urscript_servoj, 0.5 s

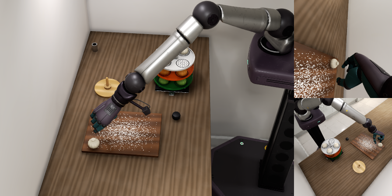R joints -33 71 11 53 -38 13 -13, 673 464 86, 47 -17 -87, 34 94 -1, 21, tips 15 22 125, 15 72 126, 6 43 74, -10 40 66, -21 39 59. Torso joints 816. Base. Camera 235 1464 1309, 17 -69 -71, -97 -24 0
servoj([-0.5838, 1.2390, 0.1934, 0.9216, -0.6701, 0.2183, -0.2332])
rq_move(199)
set_thumb([0.015, 0.022, 0.125])
set_index([0.015, 0.072, 0.126])
set_middle([0.006, 0.043, 0.074])
set_ring([-0.010, 0.040, 0.066])
set_little([-0.021, 0.039, 0.059])
set_torso([0.816])
set_base([0.000, 0.000, 0.0000])

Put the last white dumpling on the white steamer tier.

servoj([-0.6008, 1.4048, 0.3131, 0.6437, -0.7214, 0.3429, -0.2899])
set_thumb([0.015, 0.022, 0.124])
set_index([0.015, 0.073, 0.126])
set_ring([-0.010, 0.040, 0.065])
set_little([-0.021, 0.039, 0.060])
set_base([0.000, 0.000, -0.0002])
